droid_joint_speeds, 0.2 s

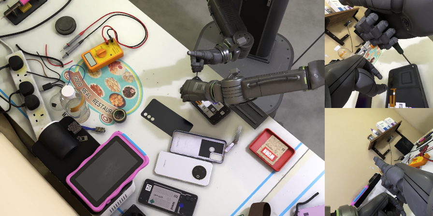R joints -10 -1 -40 99 73 78 -3, 433 -95 138, 99 -3 11, -5 -99 15, 0, tips 59 78 67, 19 36 49, 5 34 43, -10 33 39, -23 30 41. L joints 66 18 -98 82 102 -29 -44, 455 -98 38, 0 -21 -98, 0 98 -21, 6, tips 12 -26 105, 13 -52 105, 5 -37 62, -8 -34 56, -18 -33 50. Torso joints 717. Base. Camera 1045 67 1380, -36 -16 -92, -34 94 -3

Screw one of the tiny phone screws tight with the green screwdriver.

[-0.01, 0.01, 0.00, 0.02, 0.00, -0.01, -0.01, 1.00, 0.000, 0.000, 0.000, 0.000, 0.000, 0.000, 0.000, 0.000, 0.000, 0.000, 0.000, 0.000, 0.000, 0.000, 0.000, 0.00, 0.00, 0.00, 0.00, 0.00, 0.00, 0.00, 0.93, 0.000, 0.000, 0.000, 0.000, 0.000, 0.000, 0.000, 0.000, 0.000, 0.000, 0.000, 0.000, 0.000, 0.000, 0.000, 0.000, 0.000, 0.000, 0.00]
